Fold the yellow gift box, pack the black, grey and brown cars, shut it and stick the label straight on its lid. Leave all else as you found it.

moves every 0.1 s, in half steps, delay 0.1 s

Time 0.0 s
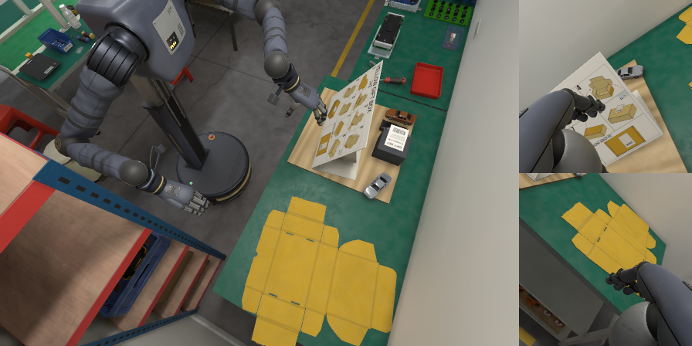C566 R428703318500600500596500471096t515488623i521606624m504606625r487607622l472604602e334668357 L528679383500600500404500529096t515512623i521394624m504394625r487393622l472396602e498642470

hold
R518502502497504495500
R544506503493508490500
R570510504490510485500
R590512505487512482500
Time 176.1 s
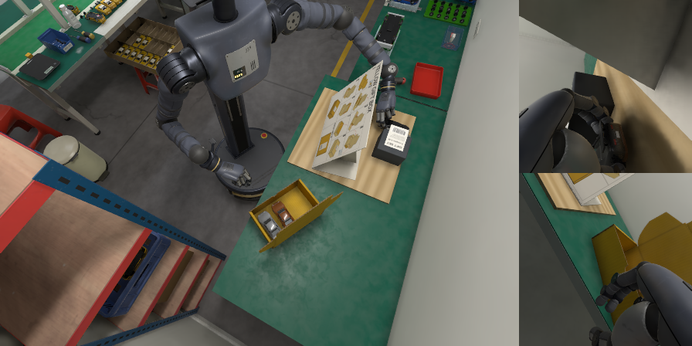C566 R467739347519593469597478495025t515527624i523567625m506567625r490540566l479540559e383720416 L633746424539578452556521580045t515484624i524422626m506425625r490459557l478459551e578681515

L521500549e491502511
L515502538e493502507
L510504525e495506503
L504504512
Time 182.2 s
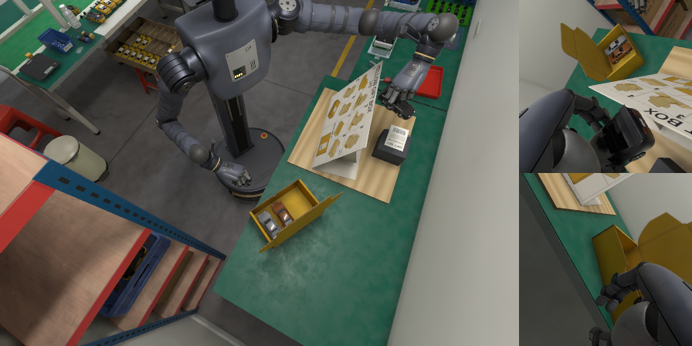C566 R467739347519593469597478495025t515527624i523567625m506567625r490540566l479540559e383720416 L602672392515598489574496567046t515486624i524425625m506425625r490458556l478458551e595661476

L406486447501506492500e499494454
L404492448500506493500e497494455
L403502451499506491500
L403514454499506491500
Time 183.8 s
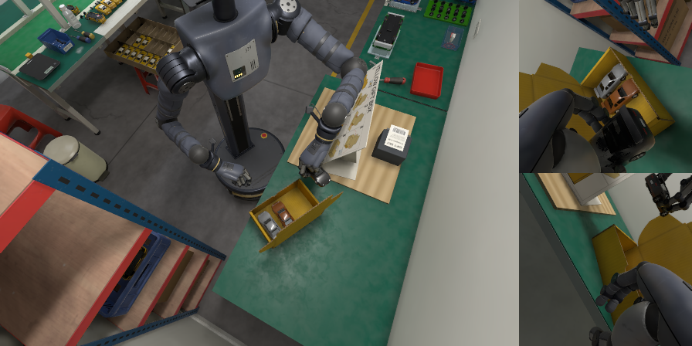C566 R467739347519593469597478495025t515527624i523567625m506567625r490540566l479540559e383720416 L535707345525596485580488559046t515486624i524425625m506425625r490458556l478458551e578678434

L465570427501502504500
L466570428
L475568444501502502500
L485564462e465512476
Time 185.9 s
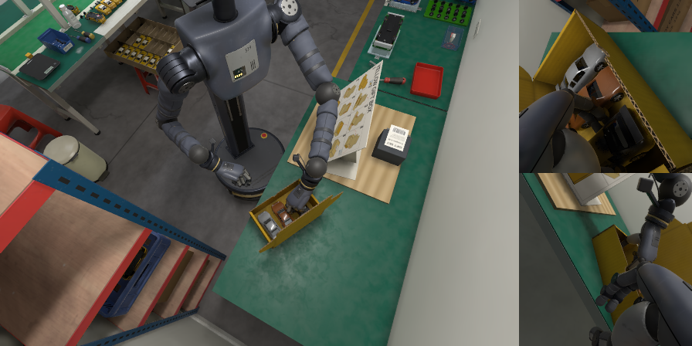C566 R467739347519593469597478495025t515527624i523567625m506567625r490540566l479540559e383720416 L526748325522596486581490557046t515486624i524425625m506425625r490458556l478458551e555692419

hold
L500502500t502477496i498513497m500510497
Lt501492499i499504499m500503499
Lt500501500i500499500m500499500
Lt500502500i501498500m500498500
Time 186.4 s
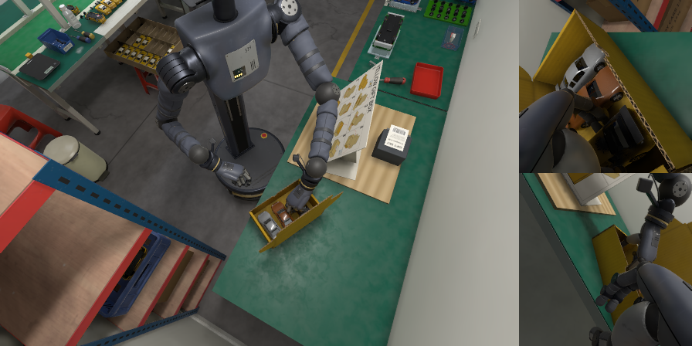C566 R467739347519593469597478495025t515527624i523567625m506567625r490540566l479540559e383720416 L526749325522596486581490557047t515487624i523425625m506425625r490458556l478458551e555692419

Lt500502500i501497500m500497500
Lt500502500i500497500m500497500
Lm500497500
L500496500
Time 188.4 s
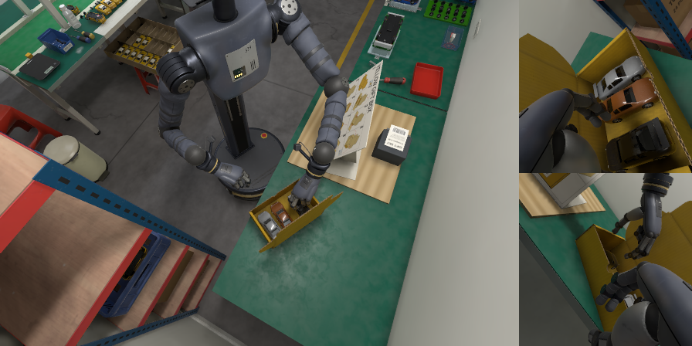C566 R467729343517596479597479486028t514525625i523568626m506568626r490540566l479540559e387722402 L528731327513598486570501571064t515492624i524414625m506413625r490460566l478461559e564689425

R513430463520512503500e545494399 L518494514494472519500
R519430464518514502500e547484400 L518496514497470520500
R527432466517516503500e550478405 L518496514497470520500
R536436467512518503500e552474414 L515496514494472519500
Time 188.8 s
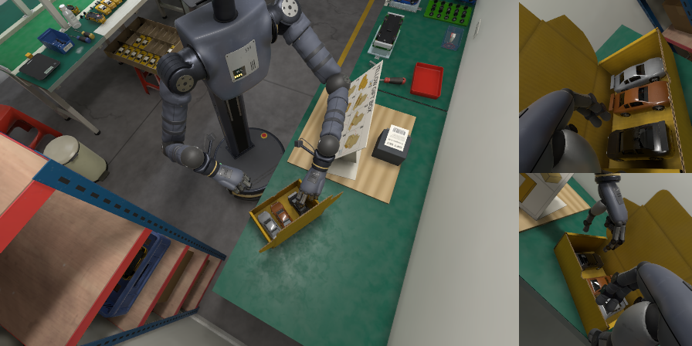C566 R470712334514599495595485472028t514525625i523568626m506568626r490540566l479540559e396721380 L532729330500599484548514586064t515492624i524414625m506413625r490460566l478461559e567694433

R542440470507520503500e535462416 L513496511494472519500
R545444470504522502500e530458422 L511498509494470519500
R549448469503524500500e526452427 L509498509495470521500
R553450472499524498500e535454436 L507500507497472520500
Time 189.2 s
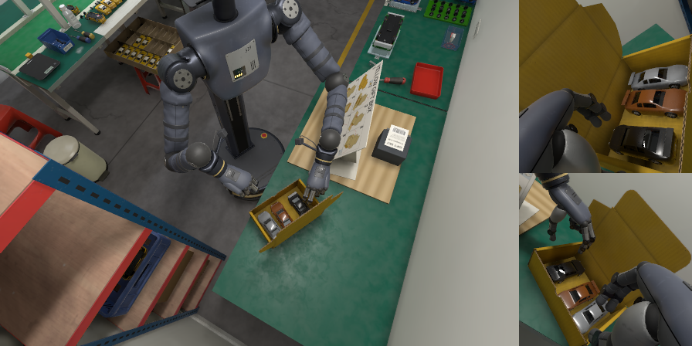C566 R478699327511599500590490457028t514525625i523568626m506568626r490540566l479540559e405713360 L535728332489597478525524594064t515492624i524414625m506413625r490460566l478461559e567700441

R555452470496524498500 L507500507496472518500
R555454470494526499500 L507500507494472519500
R555456470492526499500 L507500507495472521500
R551456468489524495500 L506502505495472521500
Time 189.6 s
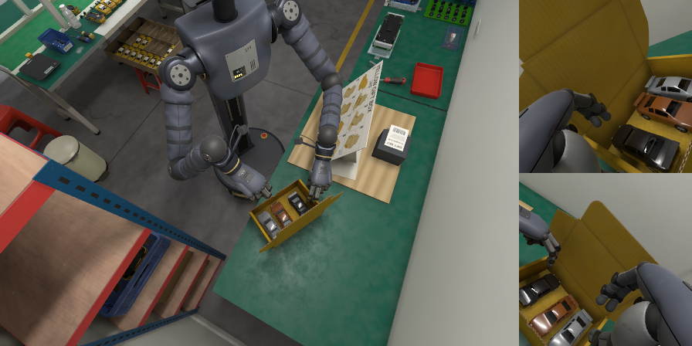C566 R489689321511599497582489443028t514525625i523568626m506568626r490540566l479540559e416704348 L536728333481594473503528596064t515492624i524414625m506413625r490460566l478461559e565706447

R548456463488524494500 L505502507494470519500
R544458459487522492500 L503502505496470518500
R542460455484520492500 L503502505497472520500
R542464453483518490500 L505502507495472521500
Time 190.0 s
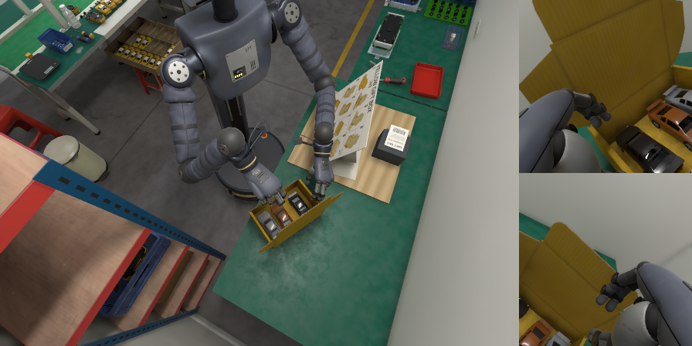C566 R500680313512598487569482430028t514525625i523568626m506568626r490540566l479540559e428697342 L537728334474590464477531592064t515492624i524414625m506413625r490460566l478461559e558713451

R543472450482514486500 L506502508494470519500
R542482448481512484500 L505500507496470518500
R533506454485508486500 L505500507496472518500
R524528465489506488500 L505502507496472518500e465518510
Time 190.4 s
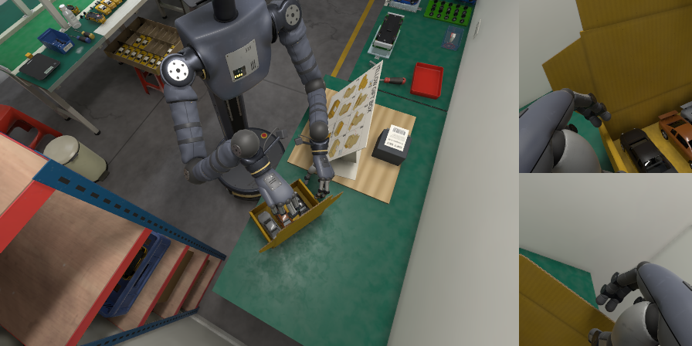C566 R511672300519594471556465425028t514525625i523568626m506568626r490540566l479540559e434694341 L538728336469583453450528582064t515492624i524414625m506413625r490460566l478461559e549720455

R516544478491506491500 L502504506497470520500e475512510
R511548487494504495500 L502506506496472518500e480510510
R505548497498502497500 L501518504496478515500e487508512
R500542500 L502528503497484510500e495506511
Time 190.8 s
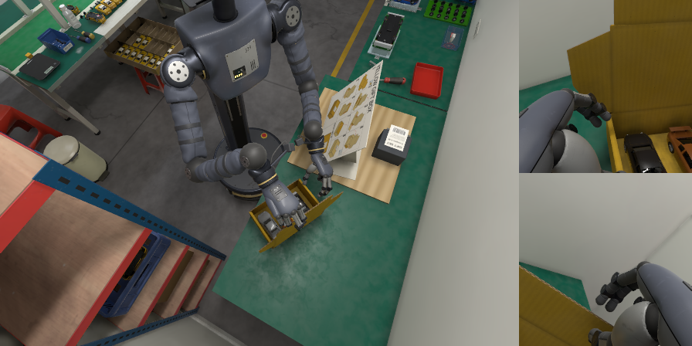C566 R515680294524590464551457425028t514525625i523568626m506568626r490540566l479540559e433700345 L539729337469577444430521568064t515492624i524414625m506413625r490460566l478461559e542723457

R498524501 L501522502499492506500e500502507
L497518500501498502500t498500500e498502504
R500504497 Lt496501500
Lt495502500
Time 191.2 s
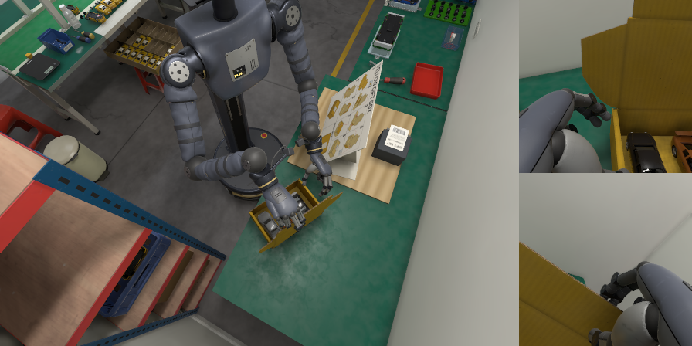C566 R515685294524590464550456425028t514525625i523568626m506568626r490540566l479540559e430703347 L540731337469574440424518562063t518492624i524414625m506413625r490460566l478461559e542723459

hold
Lt494502500
R502500496 Lt493503500
L498514497
Lt492503500
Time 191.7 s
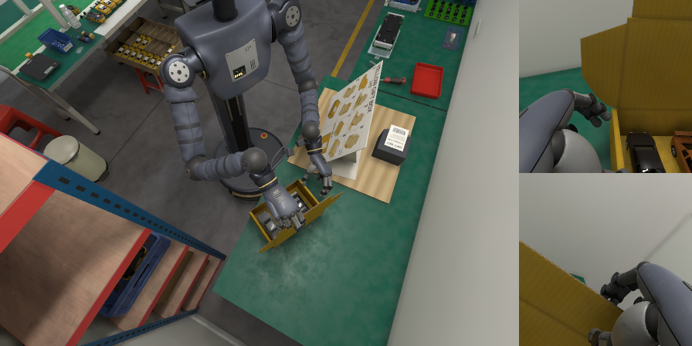C566 R515686294524590464550456425028t514525625i523568626m506568626r490540566l479540559e430703347 L540731337469574440424518562063t518492624i524414625m506413625r490460566l478461559e543723459

hold
Lt492504500
Lt491504500
Rt501507500i500495500m500495500
hold
Rt500507500i500494500m500494500 Lt491504499
Rt500506500i500494500m500494500 Lt490505499
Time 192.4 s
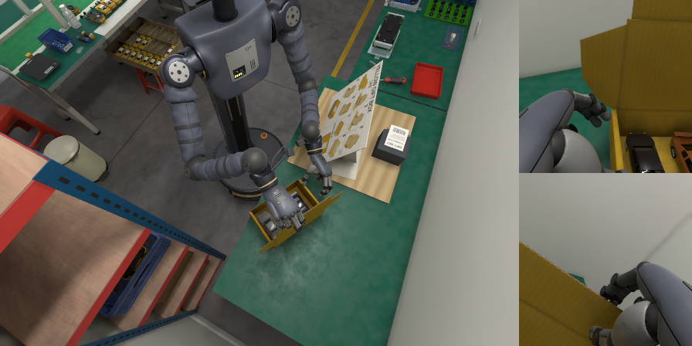C566 R515686294524590464550456425023t515528625i523566626m506566626r490540566l479540559e430703347 L540731337468574440424518562063t517492625i524414625m506413625r490460566l478461559e543723458

Rt500506500i500494500m500494500
Rt500506500i500494500m500494500
Rt500506500i500494500m500494500 Lt490505499
Rt500506500i500494500m500494500
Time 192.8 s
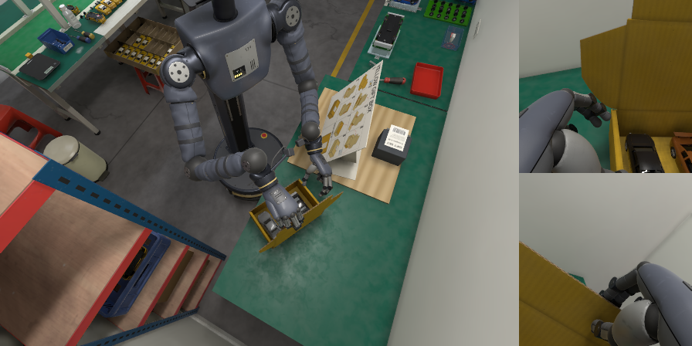C566 R515686294524590464550456425006t515537625i523558626m506558626r490540566l479540559e430703347 L540731337468574440424518562063t516492625i524414625m506413625r490460566l478461559e543723458

Rt500503499i500496499m500496499 Lt489506498
Rt501513495i499495497m500496497r500500499l500500499
Rt502523491i498491496m499493495r500500497l500500497
Rt503529487i497489495m499489494
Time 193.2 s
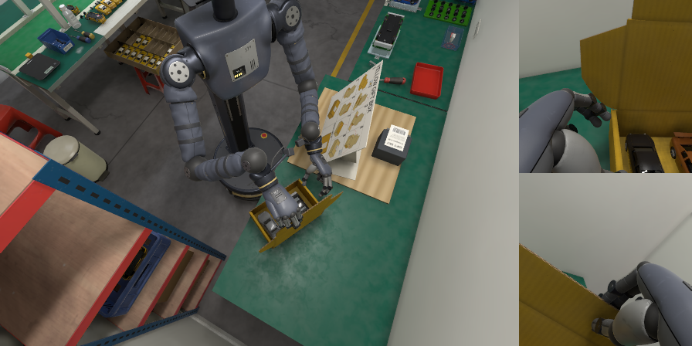C566 R515686294524590464550457425001t515538626i524554626m506554626r490540566l479540559e430703347 L539731337469574440424518562064t516492625i524414625m506413625r490460566l478461559e542723458

R500500497t503527488m499488494r500500497l501501497e490492493
Ri497487495r500500497l501501498e475478479 Lt489506499
Rm499488493l501501498e466466470
Rr500500497l500500498e465462468
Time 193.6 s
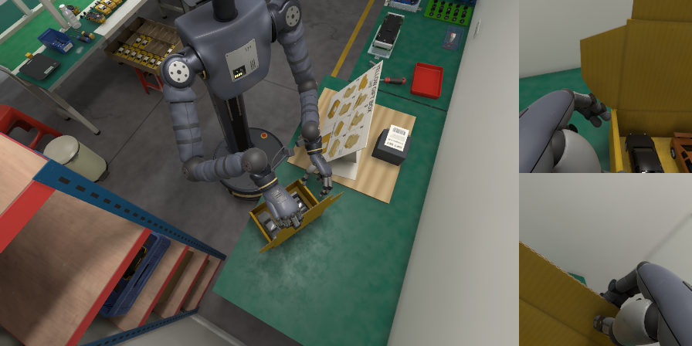C566 R515686294524590464550457425000t515541624i523555625m506554625r490540562l479540556e428701345 L539731337469574440423518562064t516493624i524414625m506413625r490460566l478461559e542723458

R499500498498500497500e463468475 Lt488506499
R492502506487500489500r500501497l500500498e458494496
R486504515477500485500
R484504519472500481500r500501498l500501498 Lt488506498
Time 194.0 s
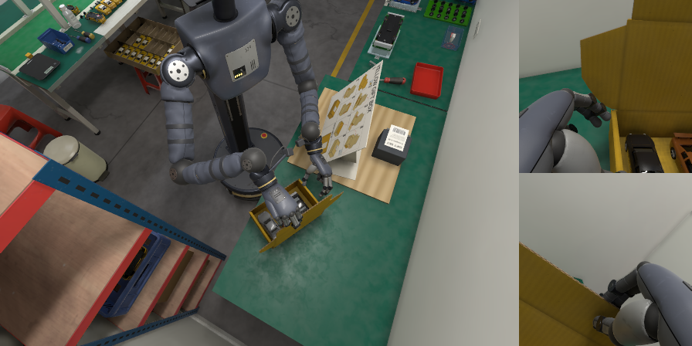C566 R515686294527588460549452427000t515541625i523554625m506554625r490540559l478540553e420695341 L540731337468574440423518562064t516493625i524414625m506413625r490460566l478461559e542723458

R486506518470500479500
R486506515469500478500
R486508515469500478500r500501499l500501499
R489508513468500479500
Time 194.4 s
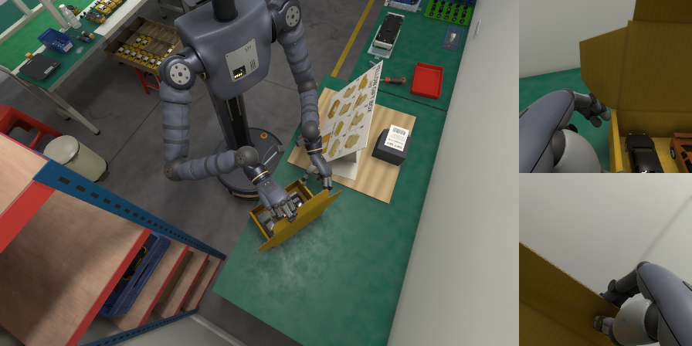C566 R512687298539572443540431440000t515540625i524554625m506554625r490541557l478541552e411703348 L540731337468574440423518562064t515493624i524414625m506413625r490460566l478461559e542724458

R491508509468500479500
R493508507469500478500r500501499e484542556
R492508506466502477500e491544563 Lt488506498
R490510507466502477500e500548572
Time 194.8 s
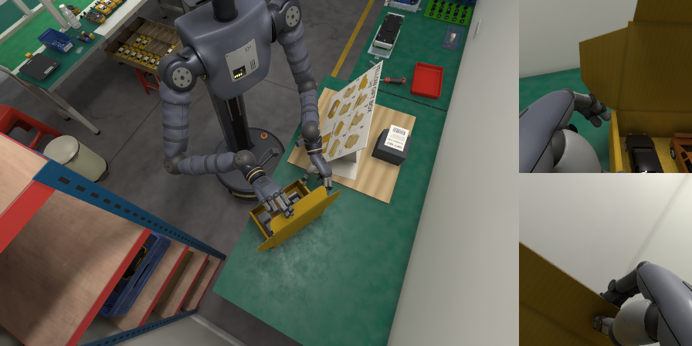C566 R510688301548551429528414457000t515540625i524555625m506554625r490542556l478542551e405712359 L539731337469574440423518562064t515493624i524414625m506413625r490460566l478461559e542723458

R490512507469500478500e507544571
R494510502474500481500e508530549
R497508500481500487500e506514525 Lt488505499
R499504498487500492500
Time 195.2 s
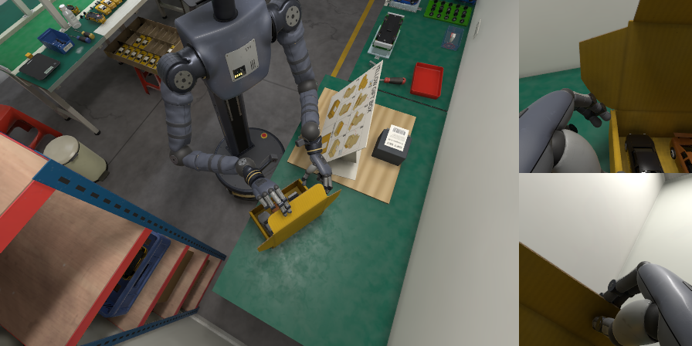C566 R509690303554528421516404476000t515540625i524555626m506554625r490543556l478542551e406721372 L539731337469574440423518562064t515493624i524414625m506413625r490460566l478461559e542724458

R499502498492500496500 Lt489504499
R500500497494502495500
R500500497494502495500
R499502496492500496500
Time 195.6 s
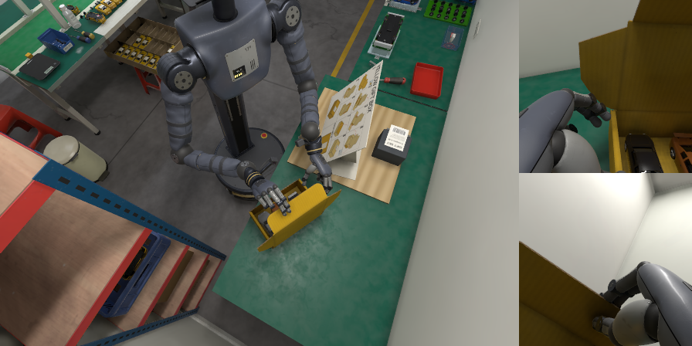C566 R509690303555522419513402482000t515540625i524555625m506554625r490543556l478542551e406721374 L539730337469574440423518562064t515492624i524414625m506413625r490460566l478461559e542723458

R498506497490500493500
R496514501483502487500
R493522505476500483500
R494528502474500484500
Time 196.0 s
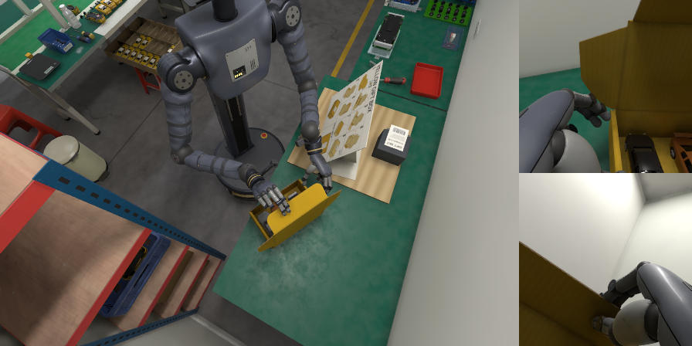C566 R509691303555515418508401487000t515540625i524555625m506554625r490543556l478542551e406721374 L539731337468574440423518562064t515492624i524414625m506413625r490460566l478461559e542723458

R497532500478500486500
R499536496482500488500
R501540494485500489500
R503540493490500493500
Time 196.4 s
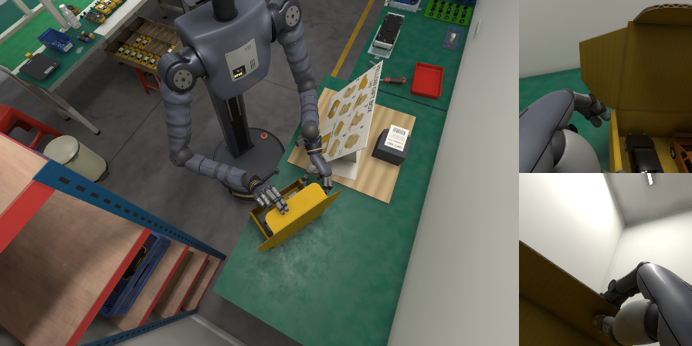C566 R508696305555492417496400507000t516543624i524555626m507555625r490543556l478542551e407719370 L539730337469574440423518562063t515492624i524414625m506413625r490460566l478461559e542723458

R505538489494500495500t503523489i497486494m499486493
R506534488496500498500
R506528488499500498500
R504522492
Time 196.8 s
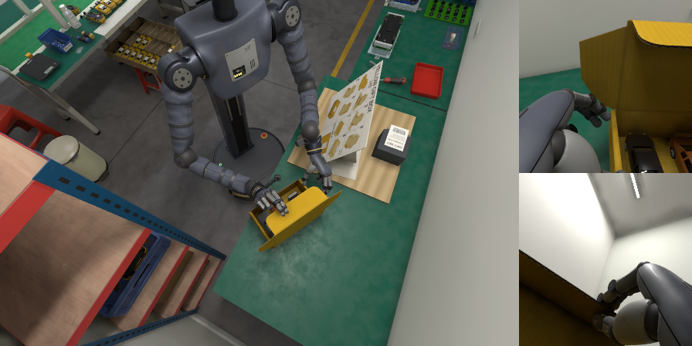C566 R508700304555483418490401514000t516542624i524555626m508555625r490543556l478542551e411719368 L539730337469574440423518562063t515492624i524414625m506413625r490460566l478461559e542723458

hold
hold
R502512496502500503500 Lt490506499
Le518494504
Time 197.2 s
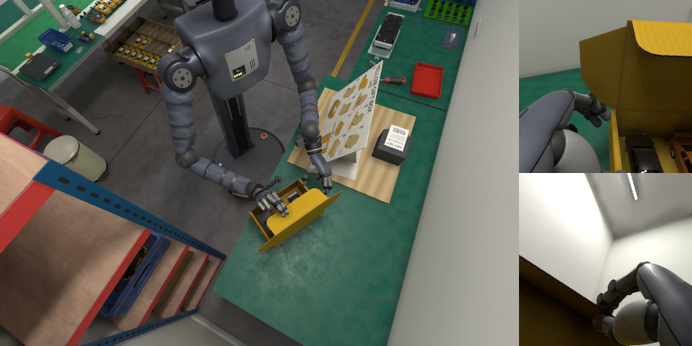C566 R508702304555481419489402515000t516542624i524554625m509554625r490543556l478542551e412719368 L539730337469574440423518562063t515492624i524414625m506413625r490460566l478461559e542723458

Le551480503
Le570466502
Lt490507499e572458498
Le569454493
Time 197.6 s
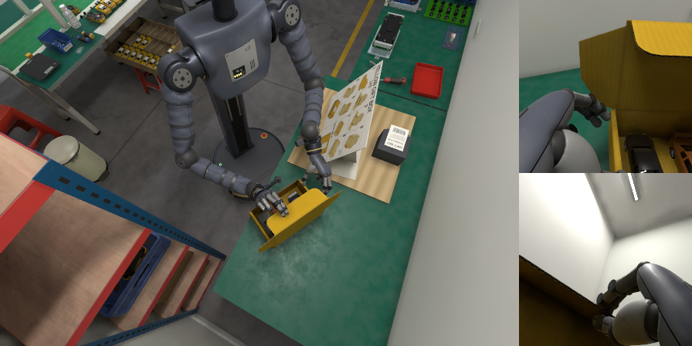C566 R508702304555481419489402516000t516542624i524554625m509554625r490543556l478542551e412719368 L539730337469574440423518562063t515492624i524414625m506413625r490460566l478461559e552719458

Le563452489
Le558448485
Le554446483
Ri497488495 Lt490507499e548444481
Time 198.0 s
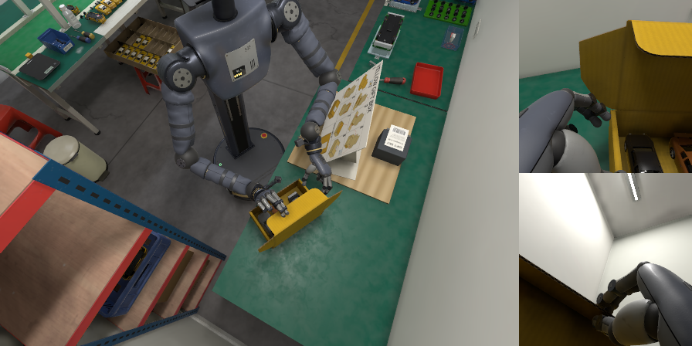C566 R508702304555481419489402516000t516542624i524554625m509554625r490543556l478542551e412719368 L539730337469573440423518562063t515492624i524414625m506413625r490460566l478461559e566708455

Le543442477
Le537442473
Le532442472
L503520500t490508499e527440469
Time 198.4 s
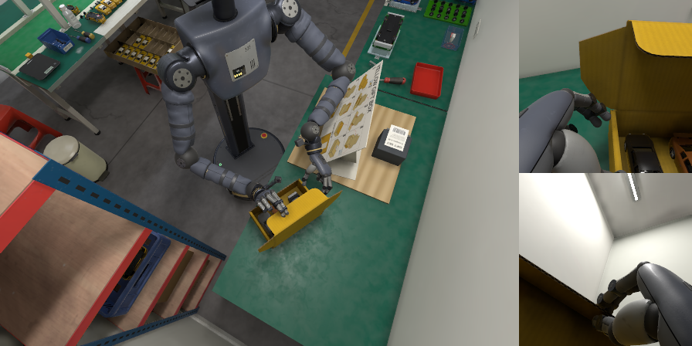C566 R508702304555481419489402516000t516542624i523554625m509554625r490543556l478542551e412719368 L539730337469573440424518562063t515492624i524414625m506413625r490460566l478461559e577695450

Le520440466
Le514446468
hold
hold
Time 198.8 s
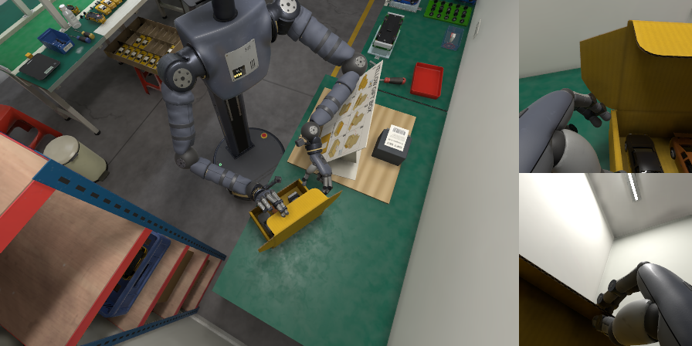C566 R508702304555481419490402516000t516542624i523554625m509554625r490543556l478542551e412719368 L539730337468573440423518562064t515492625i524414625m506413625r490460566l478461559e582681443

L501520502502500496500
Lt490508498
hold
R502510496509500506500t501514495i499493498m497492497 L501512502504500495500
R498502497522502514500t500501500i500499500m500499500 L502496503505502494500e505480494
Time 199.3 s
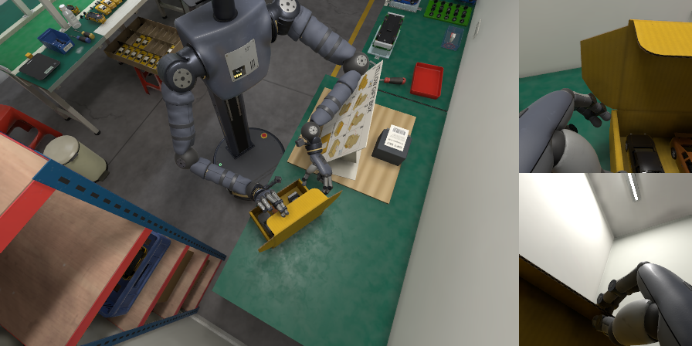C566 R508702304555481419490402516000t516542624i523554625m509554625r490543556l478542551e412719368 L539730337469573440423518562064t516493624i524414625m506413625r490460566l478461559e582680443

R492494496532502521500t500499500i500501500m501501500 L502482503508504494500
R486488498535500524500t500498499i499502499m501502499 L505468504508504494500t496503499
R480482497534500523500t500496499i499503499m500503499e464510538 L507458503508502494500t506495501
R474478494534500523500t499492500i500506499m500505499r500499502l500499501e474512543 L508454501513502493500t508494501
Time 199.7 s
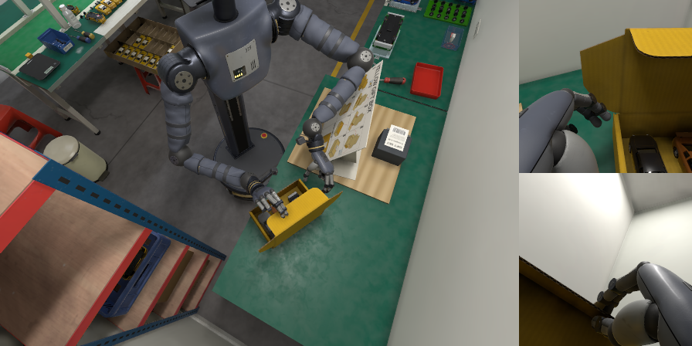C566 R507700303555508417504400493003t517540624i523558626m510558625r490543556l478542551e405720372 L540725338470578445425517564071t507499623i524414625m506413625r490460566l478461559e584674442

R474476491530500521500t499484500i500513499m500514499r500499504l500499502 L508456504515502494500t507495501
R479478491520498515500t499478500i501523499m498520499l501498505 L508466504514502495500
R483482493515498511500t499475500i500531498m498527499r500499506l501499503 L507474503511502495500
R483484490515500511500i500518500m497517500l501498505 L506476501509502496500
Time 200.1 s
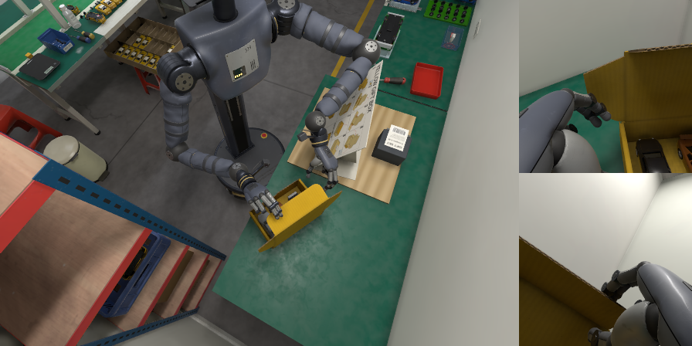C566 R501696301553531421517405474040t515521624i524577625m509576624r490541560l478540554e400722378 L542717339473584453427513567065t515494624i524414625m506413625r490460566l478461559e586664440

R480482485518502512500i500505501m498507501r500500504 L506470501510502497500e505462497
R474478477524500517500r500500502l500499504 L513458501513506498500e506446498
R469474471530498521500r500500502l500500502 L518450502513508498500e507442503
R470474465532498521500m500499500 L522450499514510500500
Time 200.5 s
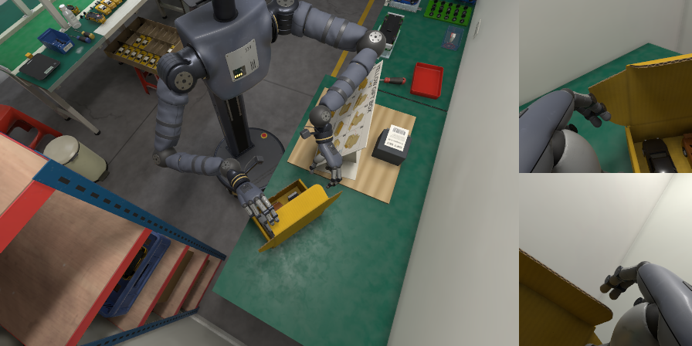C566 R496692297549549428527413459065t515507624i524588626m506587625r490541564l479539559e392713367 L545709339473588461429509570065t515494624i524414625m506413625r490460566l478461559e587655439

R488466459532500521500i500499500 L522454496513512501500
R523450449532504521500 L524456493508514504500
R554442444532504521500 L526462489506516505500
R572436449531504522500 L528468485506518505500
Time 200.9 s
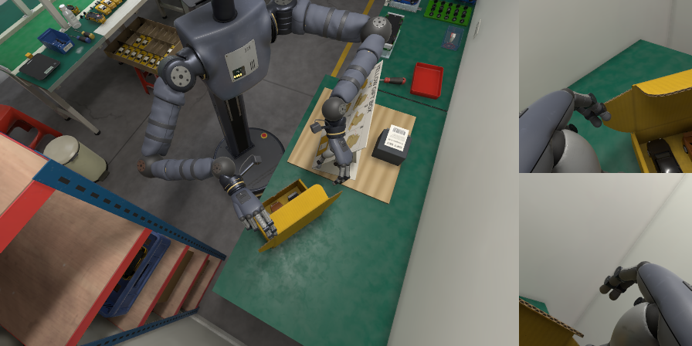C566 R496683288538572442539430440064t515507624i524587626m506587625r490541565l478539559e391695348 L549699339469591472436502577065t515494624i524414625m506413625r490460566l478461559e588645441

R569440458530504521500 L528470480506518505500
R554452469533500518500 L524472475503518505500
R532470480533494516500 L522478472502518503500e493492487
R510490486531488510500 L524488468501520502500e490498480
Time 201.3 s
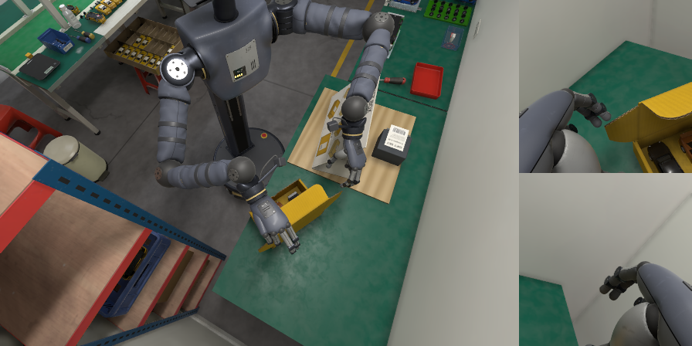C566 R509673280525589461547454425064t515507624i524587626m506587625r490541565l478539559e414683334 L555693334462590480448497585065t515494624i524414625m506413625r490460566l478461559e588641441

R495514479532484504500 L524498465500520500500
R489530464533482501500 L526508464499518498500
R487540450532480500500 L527518466496518498500
R483550441528478497500 L528524470493518497500
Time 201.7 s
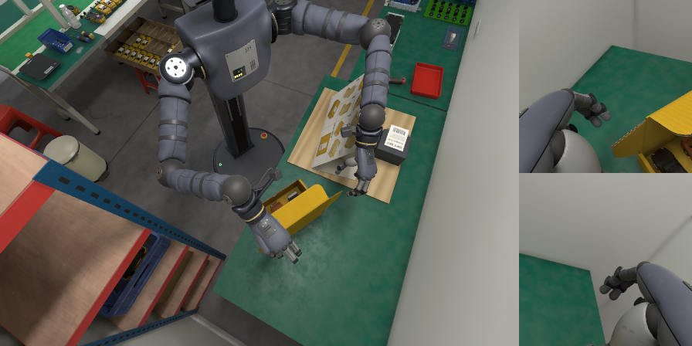C566 R508676276524596484557473422064t515507624i524587626m506587625r490541565l478539559e419677331 L559693328460590485459496591065t515494624i524414625m506413625r490460566l478461559e585643436

R472560444527476496500 L525528473492518499500
R459566456525472494500 L523530474492518499500
R449568470521472492500 L518532477493516497500
R446572482521472492500 L509530481494514499500
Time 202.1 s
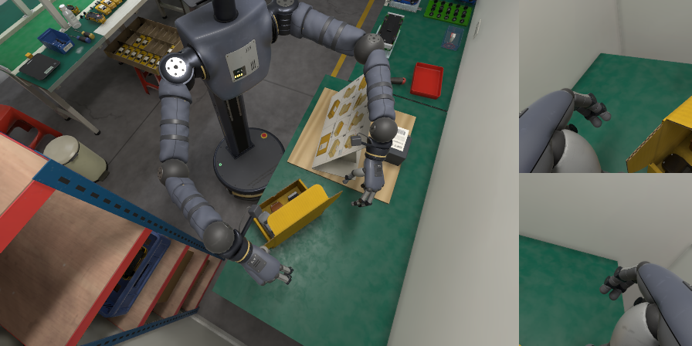C566 R500690265528595513573488432064t515507624i524587626m506587625r490541565l478539559e421676331 L566699320458590486474502596065t515494624i524414625m506413625r490460566l478461559e583652431

R453572497520472493500 L500528483494512499500
R474564511518476494500 L499526481496510498500
R489546515513484498500 L500520486497508500500
R497522510507492500500 L498510494
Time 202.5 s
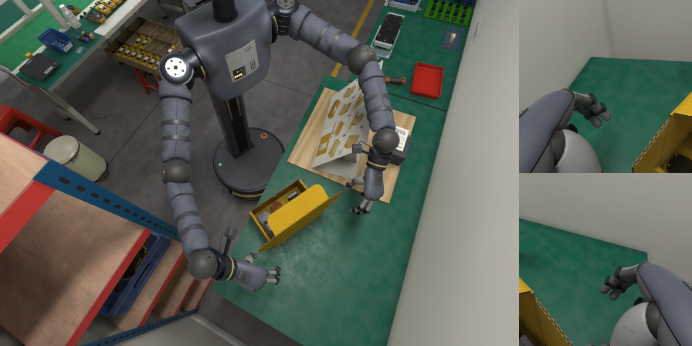C566 R492705266529590532584493446064t515507624i524587626m506587625r490541565l478539559e423677331 L566705316458590488482505598065t515494624i524414625m506413625r490460566l478461559e578659426

hold
hold
hold
hold
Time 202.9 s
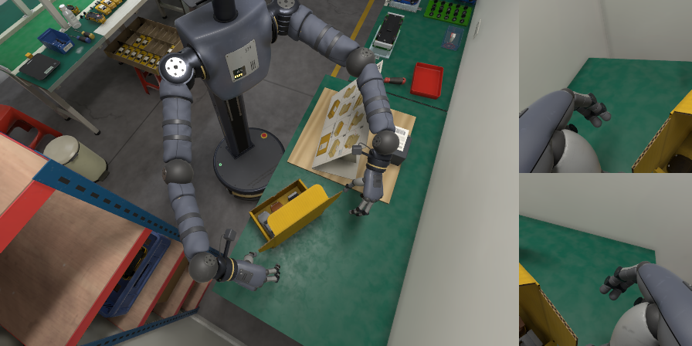C566 R492706266528589535585493447064t515507624i524587626m506587625r490541565l478539559e424677331 L566706316457590487483506598065t515494624i524414625m506413625r490460566l478461559e577660425

R510500503 L495500496
R516500508500498500500 L488500494499498498500
R507500517 L482500503e506490505
R495500523 L479500515e514488517
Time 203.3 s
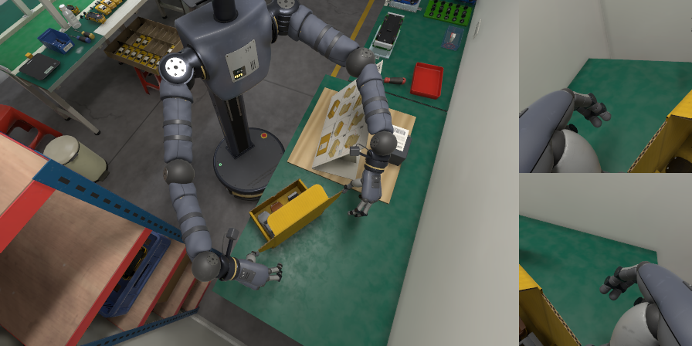C566 R494706267528589535585494448064t515507624i524587626m506587625r490541565l478539559e425677331 L564706315458590487483506598065t514494624i524414625m506413625r490460566l478461559e577660425

R490502527 L477500519t501499500
R491502529500500500500t501500500 L477500519
R492502533t502500500 L471502518t503498501
R494502536499502498500t504501500 L467502519498498501500t505498501
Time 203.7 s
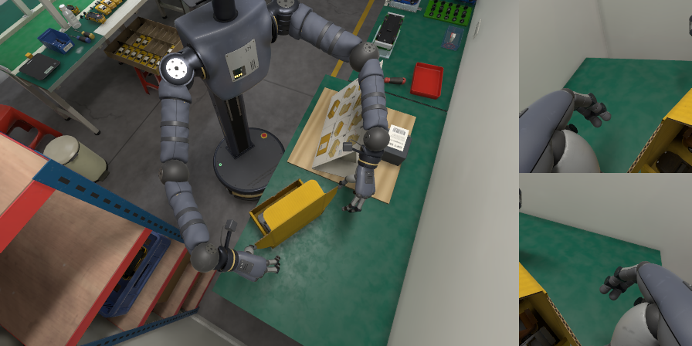C566 R492707273528590534585494448065t512506624i524587626m506587625r490541565l478539559e419682333 L560706319458590487482507598066t511494624i524414625m506413625r490460566l478461559e580658429

R499500543 L458500517t507497501
R504500546t507503501 L452500512t509495501
R511500546500502497500t509504501 L449500504496498501500t510494501
R516500543499502496500t508504501 L453500499e498484494
